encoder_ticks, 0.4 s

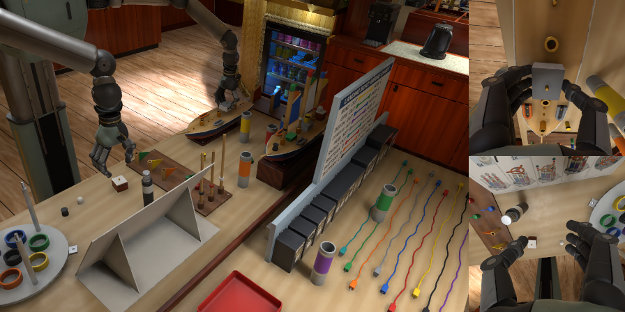R joints 107 26 -127 90 -61 15 -105, 577 -187 1055, 0 -1 -100, -20 -98 1, 64, tips 0 -41 145, 23 40 146, 0 40 146, -23 40 147. L joints 90 61 -126 66 -56 15 -88, 512 570 939, 0 -2 -100, 99 -13 0, 44, tips 0 31 144, 23 -30 146, 0 -30 146, -23 -30 146. Torso joints 896. Base. Camera 1296 -780 1726, -38 72 -57, 85 51 7
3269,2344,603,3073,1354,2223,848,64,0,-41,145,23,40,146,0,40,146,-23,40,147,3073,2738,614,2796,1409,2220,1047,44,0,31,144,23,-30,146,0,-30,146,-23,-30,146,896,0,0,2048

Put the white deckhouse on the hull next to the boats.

3269,2345,603,3074,1354,2223,848,64,0,-41,145,23,40,146,0,41,146,-23,40,147,3062,2720,610,2785,1411,2208,1051,29,0,21,142,23,-25,146,0,-25,146,-23,-25,146,896,0,0,2048
